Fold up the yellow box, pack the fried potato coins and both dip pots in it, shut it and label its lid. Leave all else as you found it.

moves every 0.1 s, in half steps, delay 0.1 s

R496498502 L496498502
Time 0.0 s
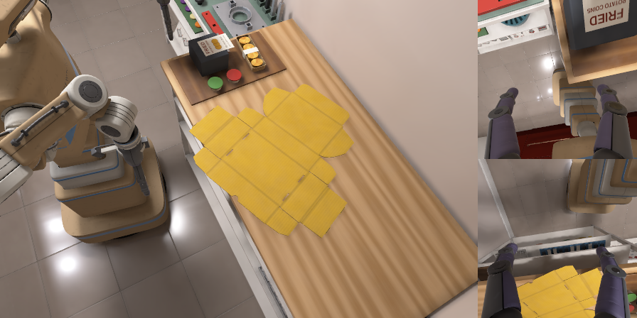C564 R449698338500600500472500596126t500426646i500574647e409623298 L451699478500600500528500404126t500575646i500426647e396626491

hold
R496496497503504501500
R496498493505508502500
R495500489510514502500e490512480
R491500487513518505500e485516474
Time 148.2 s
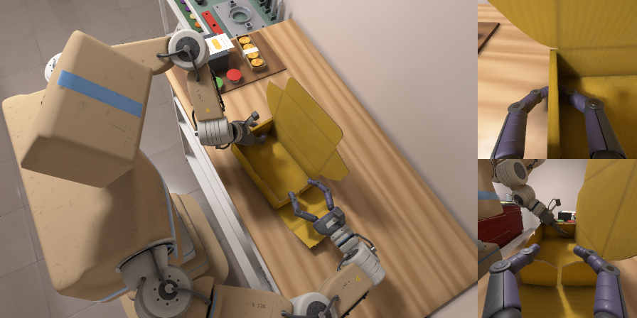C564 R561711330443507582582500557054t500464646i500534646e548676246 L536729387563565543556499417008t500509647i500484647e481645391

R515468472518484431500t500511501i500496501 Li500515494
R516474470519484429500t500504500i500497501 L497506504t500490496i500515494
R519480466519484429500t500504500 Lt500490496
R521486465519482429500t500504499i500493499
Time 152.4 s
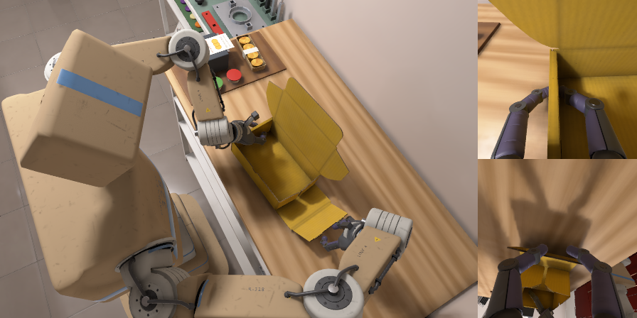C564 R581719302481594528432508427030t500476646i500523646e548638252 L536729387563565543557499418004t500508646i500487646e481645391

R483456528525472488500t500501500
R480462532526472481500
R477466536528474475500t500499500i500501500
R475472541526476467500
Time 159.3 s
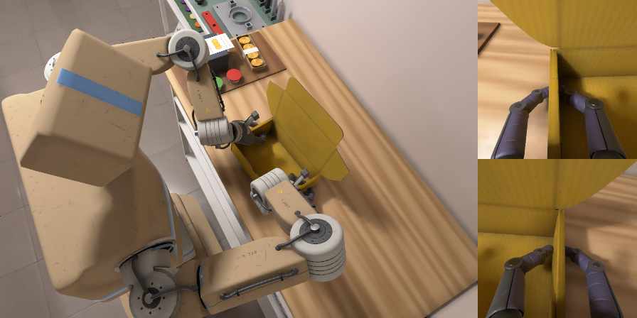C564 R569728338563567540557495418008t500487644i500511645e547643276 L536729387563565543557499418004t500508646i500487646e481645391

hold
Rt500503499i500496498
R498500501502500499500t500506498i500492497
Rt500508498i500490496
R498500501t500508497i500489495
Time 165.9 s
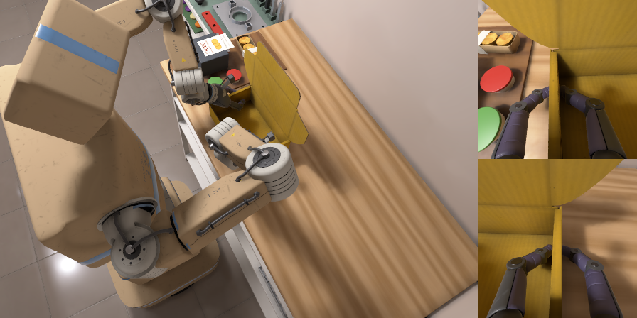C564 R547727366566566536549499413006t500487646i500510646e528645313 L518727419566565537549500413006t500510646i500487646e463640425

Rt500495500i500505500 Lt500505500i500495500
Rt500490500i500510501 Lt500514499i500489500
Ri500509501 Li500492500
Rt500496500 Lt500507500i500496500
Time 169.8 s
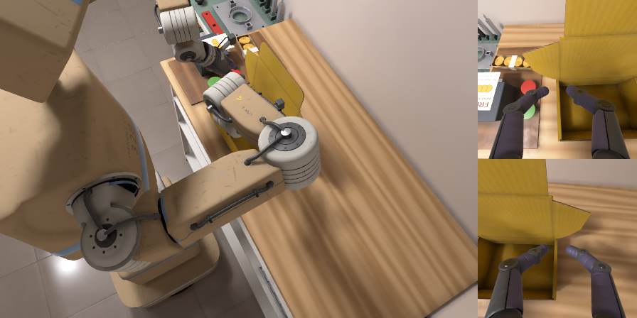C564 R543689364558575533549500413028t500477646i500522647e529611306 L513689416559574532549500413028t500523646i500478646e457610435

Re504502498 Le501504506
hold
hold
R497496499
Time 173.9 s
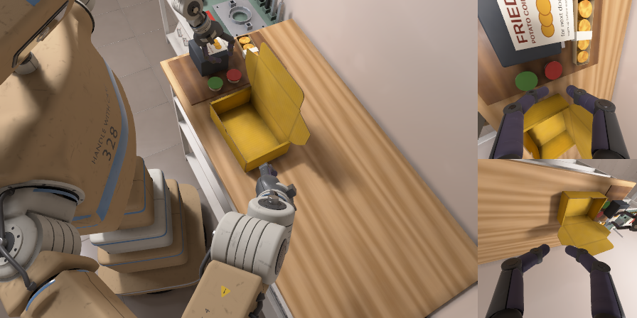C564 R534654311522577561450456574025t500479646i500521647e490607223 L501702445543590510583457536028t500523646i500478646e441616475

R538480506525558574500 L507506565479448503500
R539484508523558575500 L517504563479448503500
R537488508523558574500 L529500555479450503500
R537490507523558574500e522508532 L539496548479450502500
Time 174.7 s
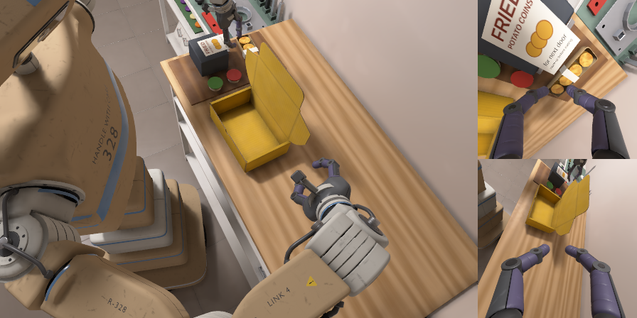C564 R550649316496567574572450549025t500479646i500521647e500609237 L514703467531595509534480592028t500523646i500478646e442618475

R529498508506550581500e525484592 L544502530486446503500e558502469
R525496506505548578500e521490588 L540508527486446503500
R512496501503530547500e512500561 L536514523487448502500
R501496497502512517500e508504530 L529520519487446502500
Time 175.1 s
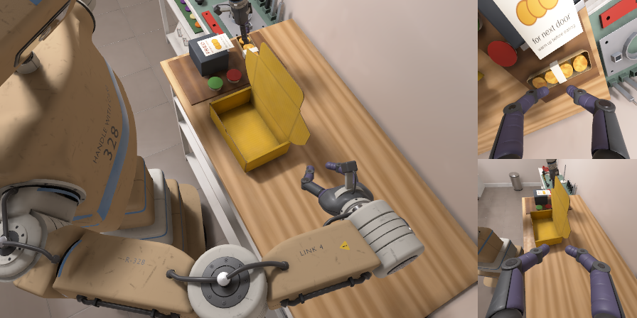C564 R556649318486559580598499519025t500479646i500521647e506606255 L523705473525596510498491600028t500523646i500478646e453618469

L520526514486446503500
L512528507487450502500
L504520503492468502500
hold
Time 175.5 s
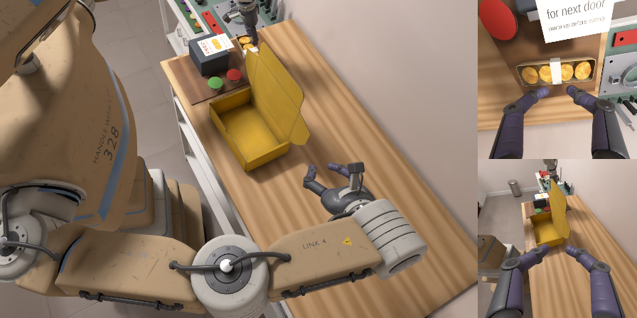C564 R556649317486558581599502516025t500479646i500521647e506606258 L527711476520598508462500593028t500523646i500478646e462623462

hold
hold
R493498499
hold
L498496496
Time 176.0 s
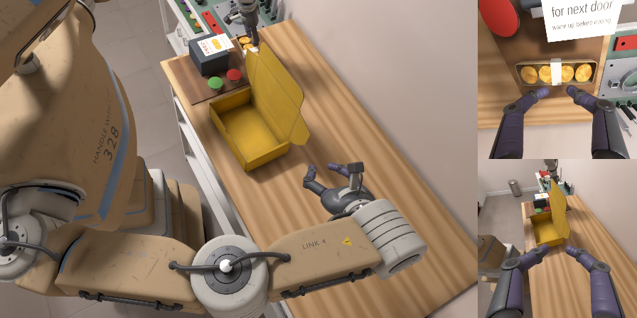C564 R556649318486558580599501516025t500479646i500521647e506606258 L527712476519598508460500592028t500523646i500478646e463624461

hold
L497496495
hold
hold
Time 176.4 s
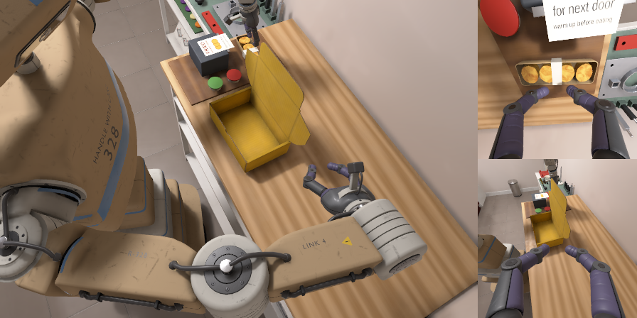C564 R556649318486558580599501516025t500479646i500521647e506606258 L527712476519598508460500592028t500523646i500478646e463624461

Li500499500
Lt500512503i500487503
Lt500540501i500460502
Lt500563490i500438492
Lt500562481i500437483
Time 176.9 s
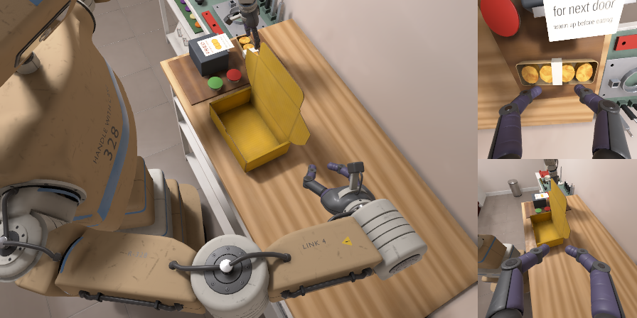C564 R556649318486558580599501516025t500479646i500521647e506606258 L527712476519598508460500592075t500547649i500456650e463624461

Lt500541480i500453479
Lt500520486
Lt500505495
Lt500504496
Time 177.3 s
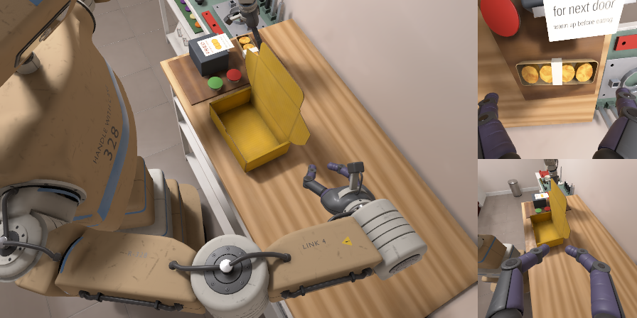C564 R556649318486558580599501516025t500479646i500521647e506606258 L527712476519598508460500592126t500599630i500400630e463624461

Lt500502498
L496500497t500502498
L496524497
L499550498
L499564498
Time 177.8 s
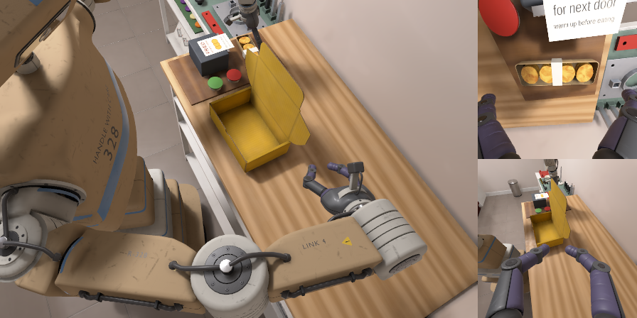C564 R556649318486558580599501516025t500479646i500521647e506606258 L527714476519598508460500592126t500602626i500399629e464625461

L496564497
L495556498
L496540497
R493498499 L496520497
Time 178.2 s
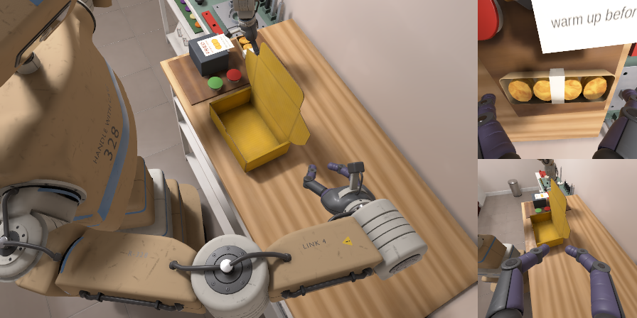C564 R556649318486558580599501516025t500479646i500521647e506606258 L528727476519598508460500592126t500602626i500399629e466634457

L496506495
L495496498502500499500
L495496498t500495504i500506503
hold
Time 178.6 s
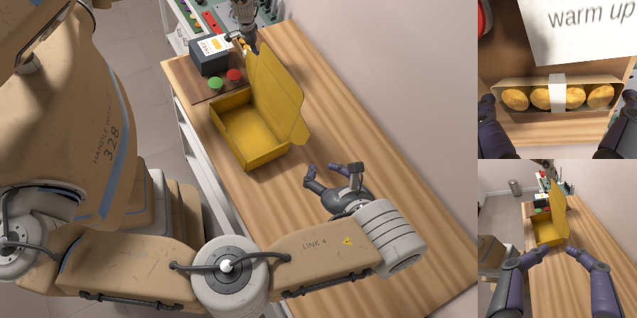C564 R556649318486558580599501516025t500479646i500521647e506606258 L528731476519598508460500592126t500602626i500399629e467636456

Lt500495504i500506503
Lt500495505i500499500
Lt500496504i500498499
Lt500499501i500505503
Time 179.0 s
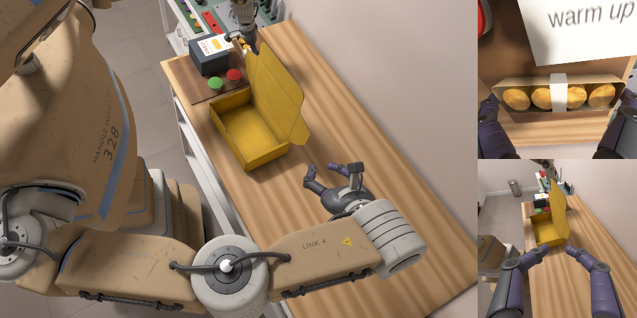C564 R556649318486558580599501516025t500479646i500521647e506606258 L528731476519598509460500592126t500596631i500406633e467636456

Lt500496502i500513508
Lt500492504i500520510
Lt500490506i500518509
Lt500489506i500518508
Lt500488507i500517508
Li500516508
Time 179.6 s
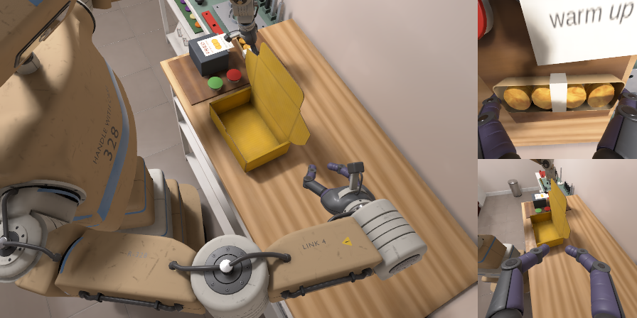C564 R556649318486558581599501516025t500479646i500521647e506606258 L528730476519598508460500592126t500593633i500410635e467636456

hold
L495492498
L496460497
L496424497
L496402497
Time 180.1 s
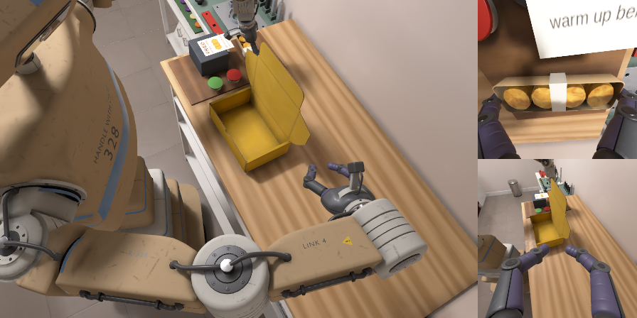C564 R556649318486558580599502516025t500479646i500521647e506606258 L528726476519598509460500592126t500593633i500410635e466634457

L492398493
L472416478e473446527
L448434463
L424458450
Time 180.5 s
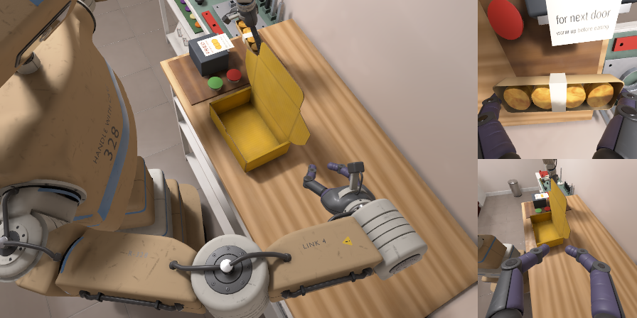C564 R556649318486558581599502516025t500479646i500521647e506606258 L525708474520598509460500592126t500593633i500410635e461623463

L418476442498498501500t500488507i500515508
L414490438498496501500
L418496433
L427496424498498501500
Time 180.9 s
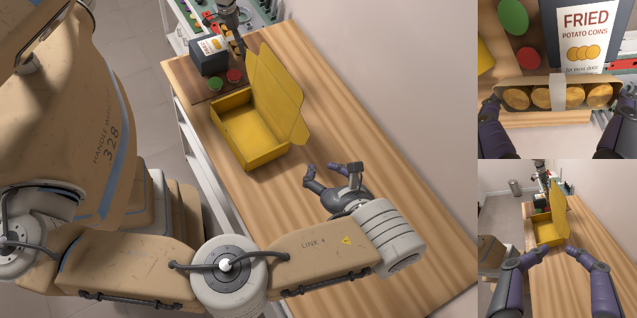C564 R556649318486558580599501516025t500479646i500521647e506606258 L509704463520598509459500591126t500592634i500409635e448619472

Re503502505 L440498414498498501500e504496498
L465498406498496501500e537484480
L488498399e566472461
L510498397499498503500e583470446
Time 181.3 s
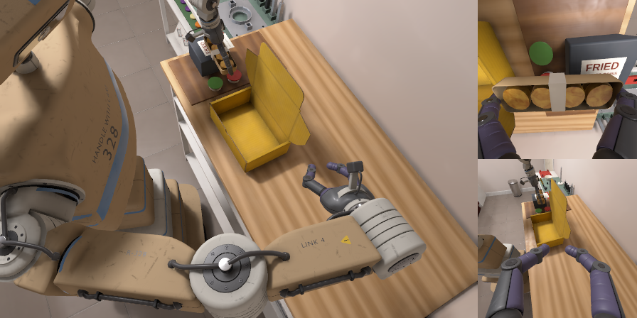C564 R556649318486558580599501516025t500479646i500521647e506606258 L499704445520598510457500590126t500592634i500409635e447618473

L525496401499498503500
L536496409498496501500
L541496415e573482426
L547496419499498498500e570482419
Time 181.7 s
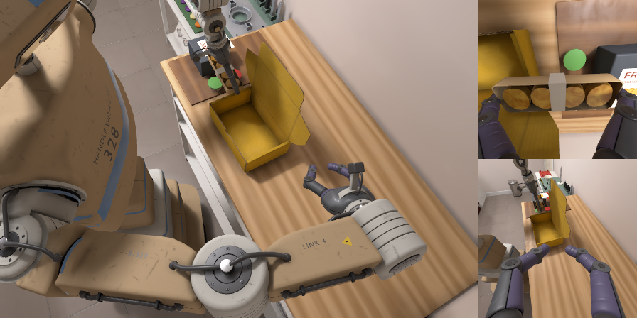C564 R556649318486558581599502516025t500479646i500521647e506606258 L503704428519598510455500589126t500592634i500409635e463614461

L550496424500498500500
L549498427500496500500
L547498432
L544498436499498498500
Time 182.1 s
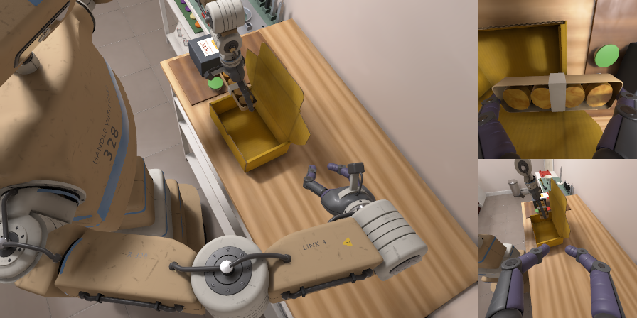C564 R556649317486558581599501516025t500479646i500521647e506606258 L515705411518598511453499588126t500592634i500409635e476612445

L543500437499498498500
L539502439499498498500
L535504445499498498500i500515508
L534508452499498498500
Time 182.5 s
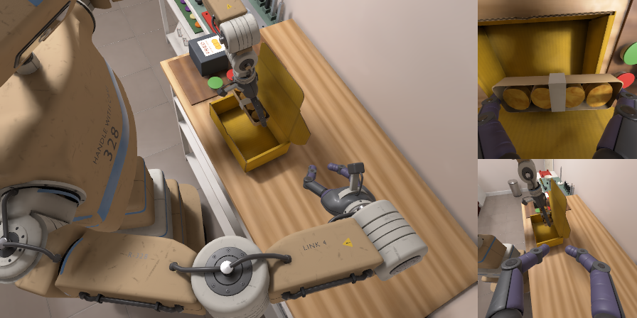C564 R556649317486558581599501516025t500479646i500521647e506606258 L524706398518598511452499587126t500592634i500409635e483614431

L529514459
L514510478
L503502492
hold
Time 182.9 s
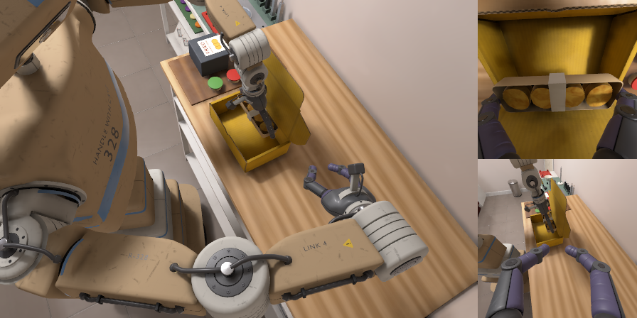C564 R556649317486558581599501516025t500479646i500521647e506606258 L530708391518598511451500587126t500592634i500408635e485617420

hold
hold
hold
L497498504
L496498506
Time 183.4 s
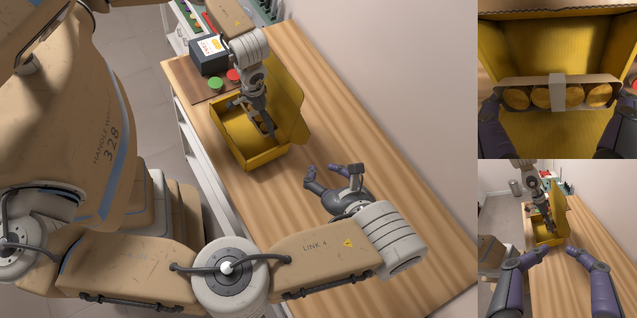C564 R556649317486558581599501516025t500479646i500521647e506606258 L530708391518598510451500587126t500592634i500408635e485617420

hold
hold
hold
L496522502
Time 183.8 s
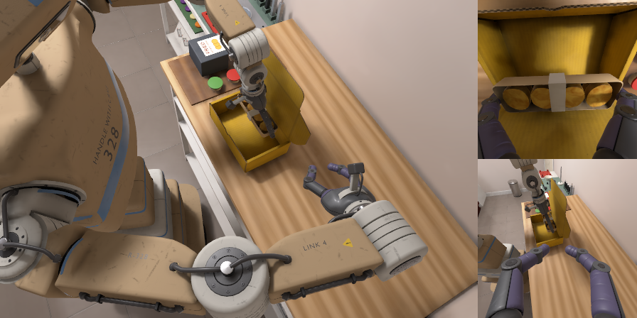C564 R556649317486558581599501516025t500479646i500521647e506606258 L530709391518598510451500587126t500592634i500408635e485618421

L497548504e507530488
L497562504e504540485
L496564502e503544483
L496560502e501542484
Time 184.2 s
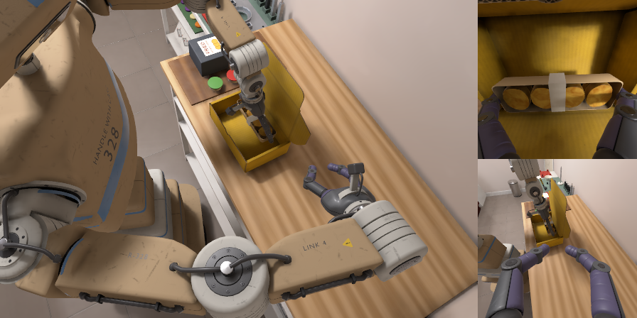C564 R556649317486558581599501516025t500479646i500521647e506606258 L530719392518598511451500587126t500592634i500408635e486622420

L496554502
L496544502
L496536500t500491505i500511506
L498518501t500497502i500504502
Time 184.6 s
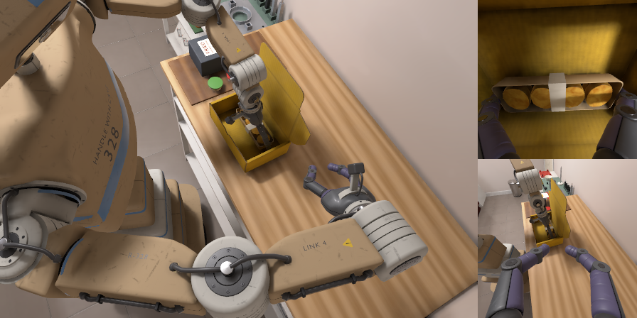C564 R556649317486558581599501516025t500479646i500521647e506606258 L530730392518598511451500587126t500592634i500408635e486630417

Lt500501499i500499499
Lt500503497i500497498
L496498502t500505496i500494497
Lt500507494i500490494
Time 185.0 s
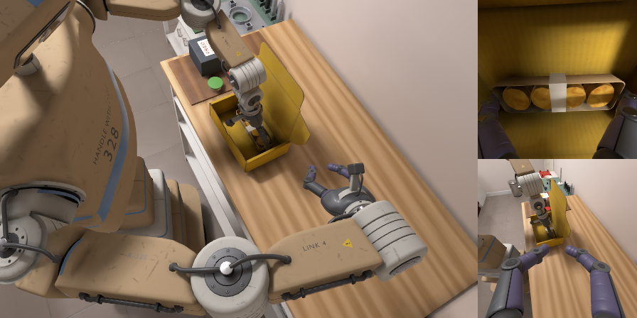C564 R556649317486557581599501516025t500479646i500521647e506606258 L530732392518598511451500587126t500595631i500407634e486632416

Lt500507495i500490494
Lt500503498i500496497
Li500501500
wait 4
L496456502
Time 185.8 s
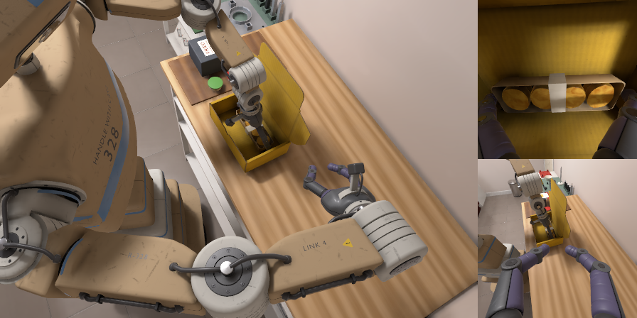C564 R556649317486558581599501516025t500479646i500521647e506606258 L530732392518598510451500587126t500601627i500401631e486632416

L496414502t500494505i500507504
L496388502t500488510i500513509
L490392507500496500500i500513508
L472412534496484502500t500487509i500511507e488442548
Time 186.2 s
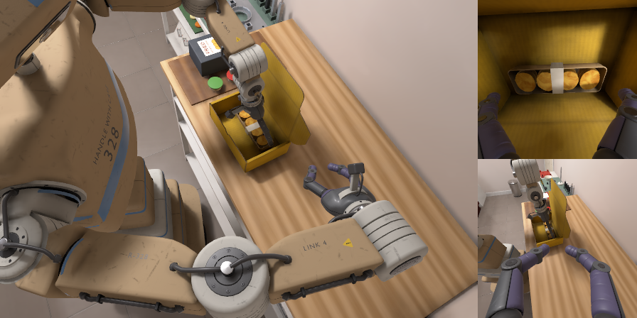C564 R556649317486557581599501516025t500479646i500521647e506606258 L530718392519598510451500587126t500596632i500407634e486624420

L448440563493472504500t500488508i500514508e476458578
R493498504500500500500 L434464583489466505500t500488507i500511507e464466595
L429480591489464505500t500490506i500510506e456474597
L429488588488462503500t500492504i500510503e450486593
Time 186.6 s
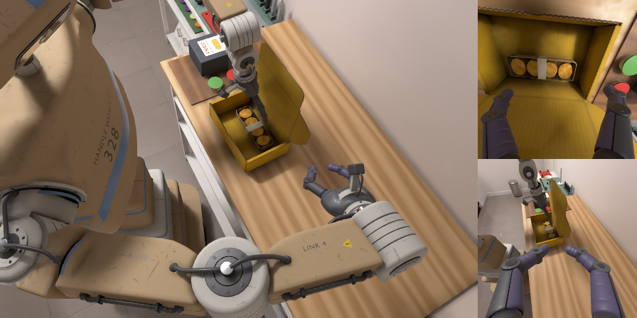C564 R556649317486557581599502516025t500479646i500521647e506606258 L522705402516598509438503578126t500580642i500421644e481614435

L429492586488462503500t500494502i500512501e444496590
L433496582489464505500t500494500i500513500
L435498581489464505500t500493500i500511500
L439504575491464504500t500490500i500511500
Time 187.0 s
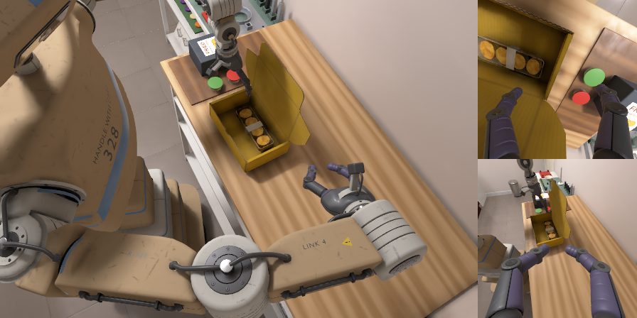C564 R556649317486557581599502516025t500479646i500521647e506606258 L508703419513599504419508559119t500571646i500435647e469611454

L442510568491464504500t500490500i500512500
L453522554491464504500t500491500i500512500
L465530542490466503500t500493500i500510500
L480522523494478501500t500493500i500505500
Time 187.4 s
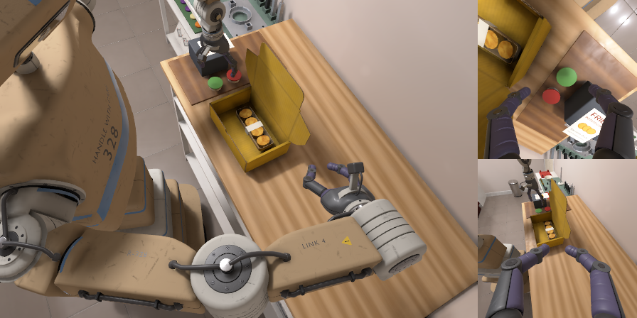C564 R556649318486557581599502516025t500479646i500521647e506606258 L496706433509600500407509536093t500559646i500449647e455615467

L493506508498492501500t500492500i500503500
Lt500491500
L498496496t500501500i500505500
Lt500498500i500511499
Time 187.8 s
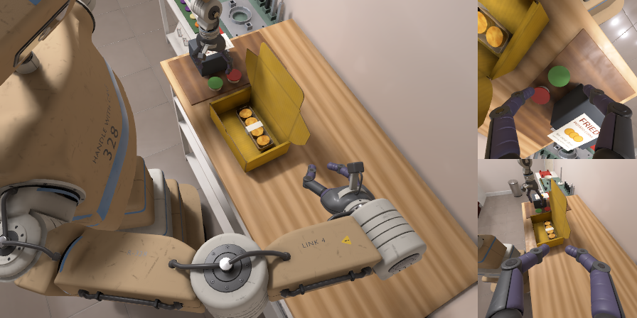C564 R556649318486557581599502516025t500479646i500521647e506606258 L494709437509600498404509526079t500550646i500454647e451617470

Lt500498500i500499500
L499508498t500495500i500497500
L499532498
L498556496
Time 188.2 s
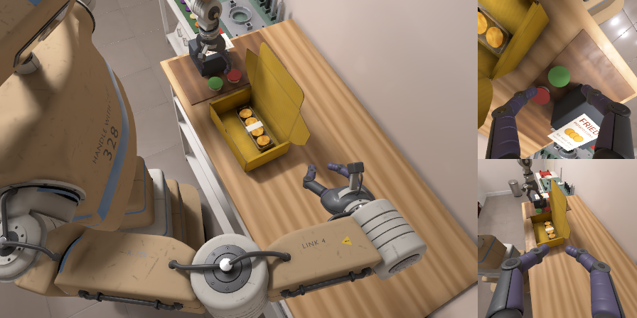C564 R556649318486557581599502516025t500479646i500521647e506606258 L494710436509600498404509526073t500547646i500458647e452618470

L499566498
L499562498i500499500e513532491
L497552499e512524492
L497534499
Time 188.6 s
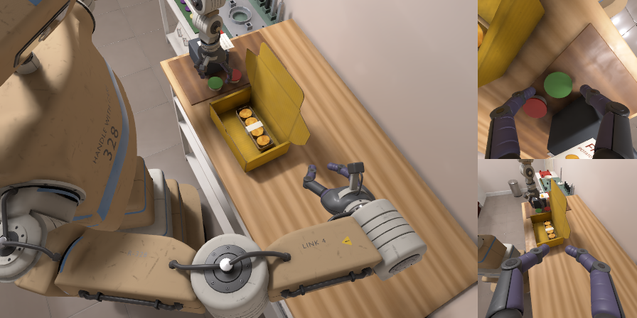C564 R556649318486558581599502516025t500479646i500521647e506606258 L495723436508600498404508526074t500546646i500456647e454625468

L497516499
hold
hold
Lt500496500i500505500
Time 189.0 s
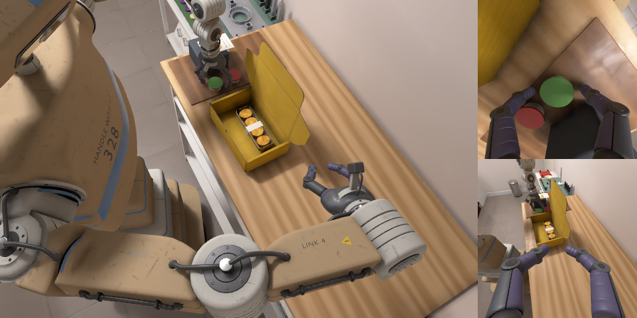C564 R556649318486557581599502516025t500479646i500521647e506606258 L495728436508600498404509526074t500546646i500455647e455627467

hold
Lt500496500i500505500
Lt500495500i500505500
Lt500495500i500505500
Lt500495500i500505500
Lt500495500i500505500
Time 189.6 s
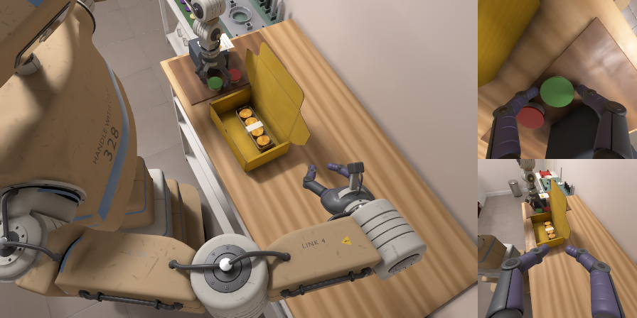C564 R556649318486557581599502516025t500479646i500521647e506606258 L495728436509600498404509526060t500539646i500462647e455627467

Lt500495500i500505500
Lt500495500i500505500
Lt500495500i500505500
Lt500497499i500504499
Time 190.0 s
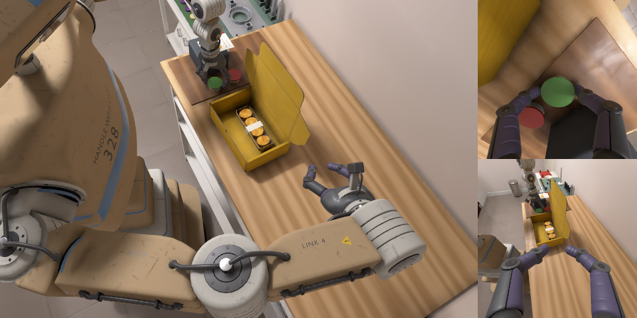C564 R556649318486557581599502516025t500479646i500521647e506606258 L495728436509600498404509526050t500533646i500467647e455627467

Lt500494498i500509498
Lt500491498i500515497
Li500514497
Lt500491498i500514497
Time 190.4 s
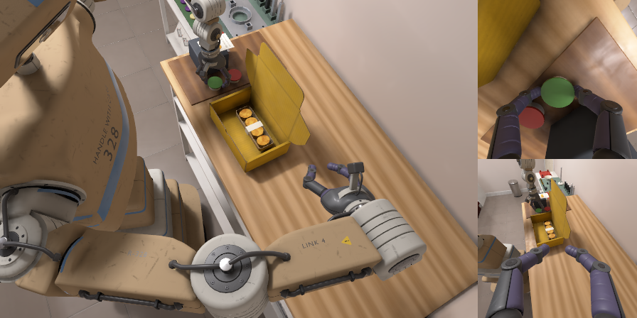C564 R556649318486557581599502516025t500479646i500521647e506606258 L495728436509600498404509526047t500532646i500468646e455627467

Li500514497
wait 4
L498496496
L499496494
hold
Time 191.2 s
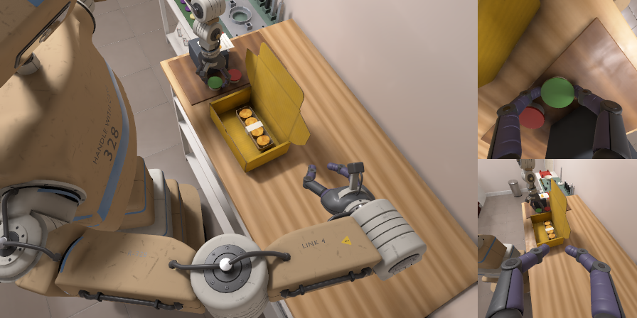C564 R556649318486557581599502516025t500479646i500521647e506606258 L495728436509600498404509526046t500531646i500468646e455627467

hold
hold
L497462499
L497426499
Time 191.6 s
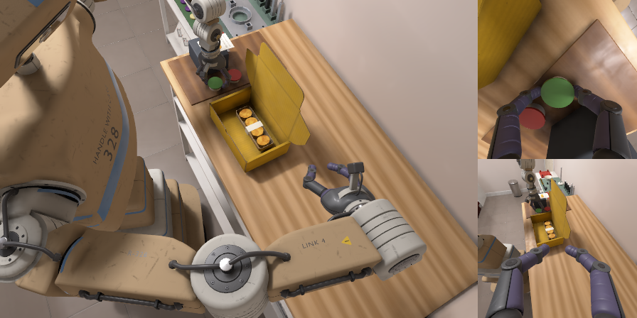C564 R556649318486557581599502516025t500479646i500521647e506606258 L495727436508600498404509526046t500531646i500468646e456627467

L497406499
L499408494500502500500
L513426467500512500500e521458483
L525452437501524502500e550468462
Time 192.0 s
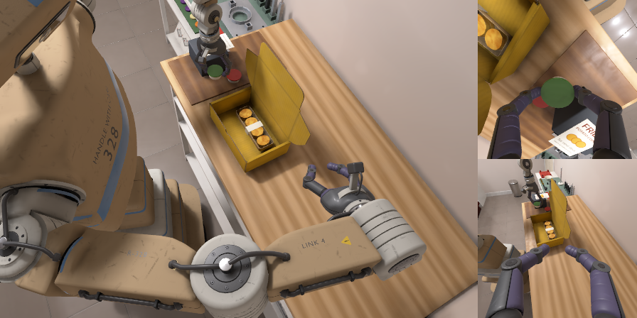C564 R556649318486557581599502516025t500479646i500521647e506606258 L495709435509600498404510527046t500531646i500469646e452619469

L533474417501528502500t500492499i500514497e568482444
L536486409501530502500i500513497e568490442
L536490409500530500500e566494434
L533494413500530500500e561496430
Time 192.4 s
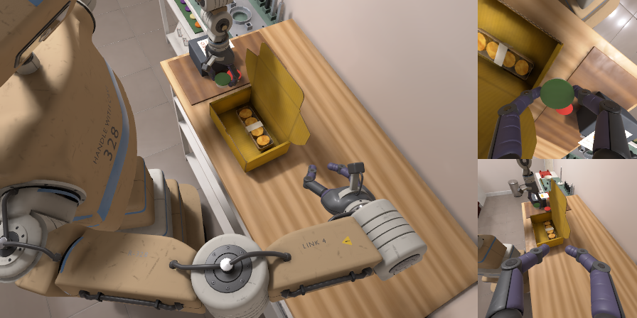C564 R556649317486557581599502516025t500479646i500521647e506606258 L501705420508600497410509544043t500530646i500470646e464614460

L533496413500530500500e556496428
L532498415497528499500
L533498417497528499500
L532496420499530498500
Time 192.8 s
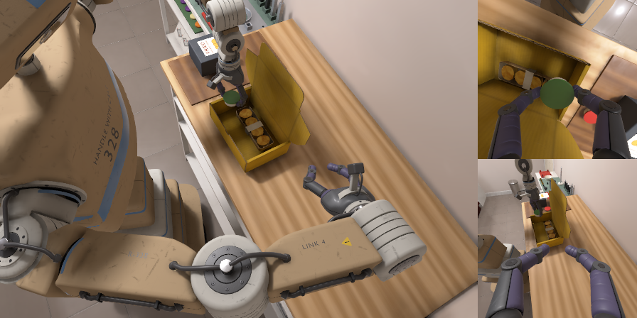C564 R556649317486557581599502516025t500479646i500521647e506606258 L509705400506600495423508563043t500530646i500470646e475613446

L530498425500530500500
L527500429500528500500
L527504431499528498500
L526506439499528498500
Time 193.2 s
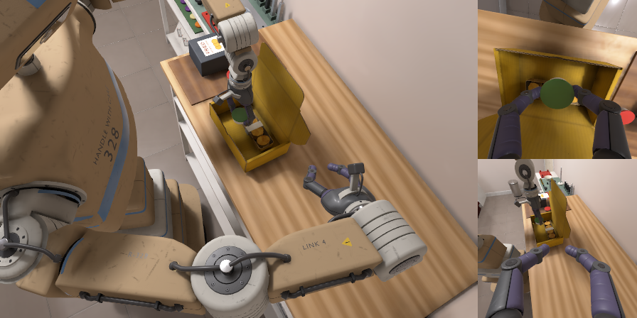C564 R556649317486557581599502516025t500479646i500521647e506606258 L516705385505600494438508578043t500530646i500470646e482614431

L520512446499524498500
L516514456499518498500
L507510474
hold
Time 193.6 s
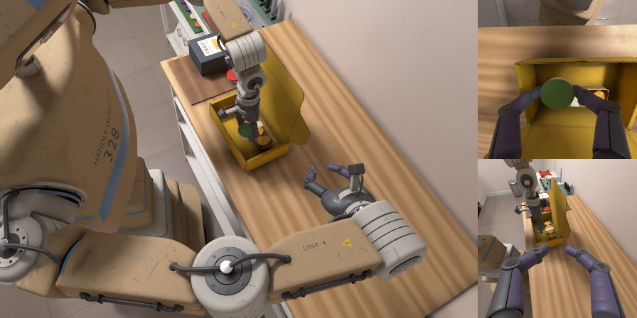C564 R556649317486557581599502516025t500479646i500521647e506606258 L521708374504600492451509587043t500530646i500470646e486616418

L498498501
hold
hold
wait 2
L495498504
